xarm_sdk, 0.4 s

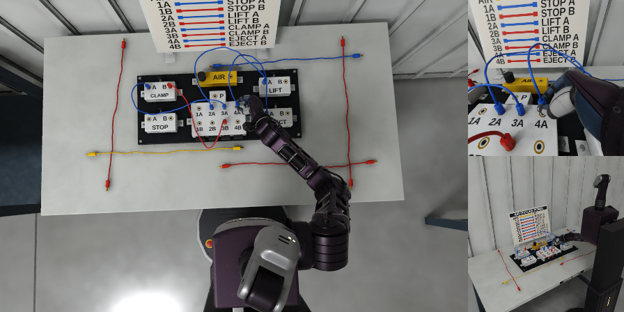R 508 7 937, 24 67 -71, 96 -26 8, 3, tips 11 28 104, 14 48 105, 6 38 53, -9 36 46, -19 36 42. Base. Camera 194 29 2113, 11 0 -99, -4 -100 -1
arm.set_servo_cartesian([508.1, 7.5, 936.7, 173.2, -44.7, 79.6])
arm.set_gripper_position(28)
arm.move_thumb(11.5, 27.9, 104.1)
arm.move_index(13.7, 48.3, 105.5)
arm.move_middle(5.6, 38.0, 52.8)
arm.move_ring(-8.7, 36.5, 46.4)
arm.move_little(-18.7, 35.7, 42.2)
base.move(0.0, 0.0, 0.0)

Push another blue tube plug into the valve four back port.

arm.set_servo_cartesian([508.5, 7.5, 939.6, 173.0, -44.7, 79.7])
arm.set_gripper_position(0)
arm.move_thumb(13.5, 37.9, 101.1)
arm.move_index(15.7, 36.3, 101.5)
arm.move_ring(-9.0, 35.9, 46.9)
arm.move_little(-18.4, 35.7, 42.2)
base.move(0.0, -0.2, 0.0)
